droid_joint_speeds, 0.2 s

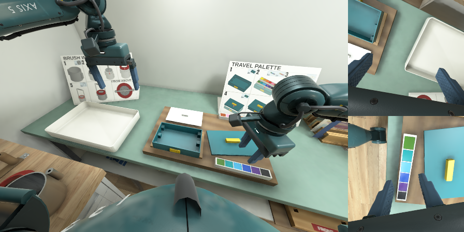R joints 112 60 -106 135 -80 85 -27, 317 -210 149, 1 0 -100, 98 18 1, 44. L joints 122 45 -103 96 -66 98 -130, 454 219 287, 0 0 -100, 0 100 0, 110. Torso joints 407. Base. Camera 112 6 480, 73 6 -68, 8 -100 0

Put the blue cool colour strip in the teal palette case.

[-0.21, 0.33, -0.19, 0.12, -0.41, -0.11, 0.91, 0.60, 0.00, 0.00, 0.00, 0.00, 0.00, 0.00, 0.00, 0.00, 0.000, 0.000, 0.000, 0.00]
